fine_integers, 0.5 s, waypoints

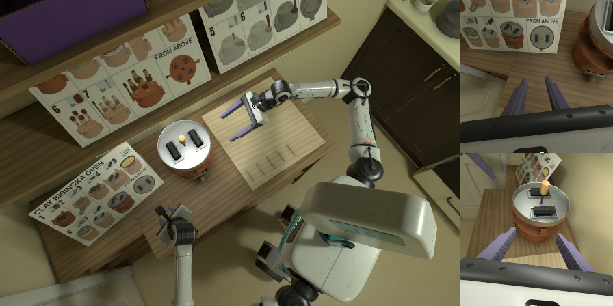R 553 -152 250, 45 62 -64, 81 -58 1, 96. L 551 261 188, 50 -1 -87, 0 -100 1, 42. Base. Camera 293 207 1229, 18 -26 -95, -82 -57 0
55304,-15210,24984,-22662,-11671,-10594,9611,55112,26135,18770,30249,78,8115,4180,0,0,0

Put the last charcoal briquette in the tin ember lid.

51595,-18023,25175,-23402,-10685,-10803,9611,55119,26136,18773,30263,86,8121,4180,-2,-2,-2
